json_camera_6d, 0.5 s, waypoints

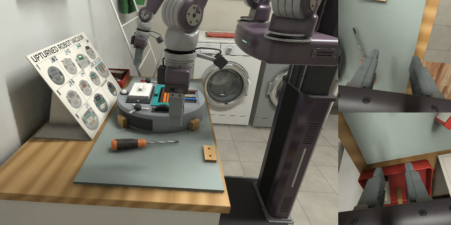R -155 -251 1177, -24 85 46, -7 46 -88, 35. L 18 5 571, -3 89 46, -14 45 -88, 52. Base. Camera 436, 3 -89 -46
{"right": {"position": [-0.155, -0.251, 1.177], "rotation": [0.969, 0.241, 0.051, -0.068, 0.461, -0.885], "gripper": 0.035}, "left": {"position": [0.018, 0.005, 0.571], "rotation": [0.990, 0.092, -0.105, -0.136, 0.451, -0.882], "gripper": 0.052}, "base": [0.000, 0.000, 0.000]}

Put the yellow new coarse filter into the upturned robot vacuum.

{"right": {"position": [-0.029, -0.229, 1.160], "rotation": [0.999, 0.012, 0.038, 0.028, 0.455, -0.890], "gripper": 0.035}, "left": {"position": [0.018, 0.005, 0.570], "rotation": [0.990, 0.094, -0.105, -0.136, 0.450, -0.883], "gripper": 0.052}, "base": [0.000, 0.000, 0.000]}
